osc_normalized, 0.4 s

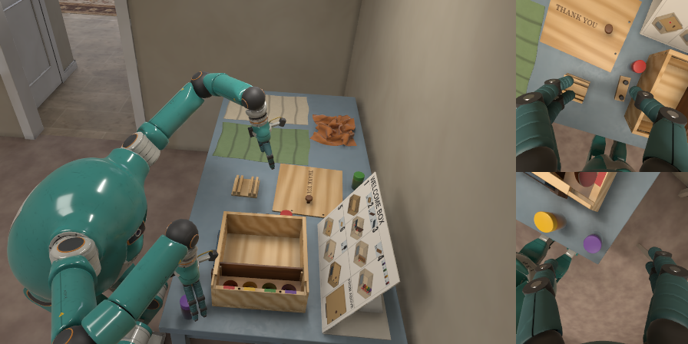R 379 -216 152, -3 7 -100, 61 -79 -7, 126, tips 0 -75 146, 12 74 147, -12 74 147. L 523 294 235, 24 10 -97, 34 -94 -1, 80, tips 0 49 145, 12 -48 147, -12 -48 147. Base. Camera 617 -837 1090, -9 77 -63, 99 14 4

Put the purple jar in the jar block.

[-0.069, 0.095, -0.040, -0.092, -0.035, -0.152, -1.00, 0.000, 0.000, 0.000, 0.000, 0.000, 0.000, 0.000, 0.000, 0.000, 0.000, 0.000, 0.000, 0.000, 0.000, 0.000, -0.27, 0.000, 0.000, 0.000, 0.000, 0.000, 0.000, 0.000, 0.000, 0.000, 0.000, 0.000, 0.000]
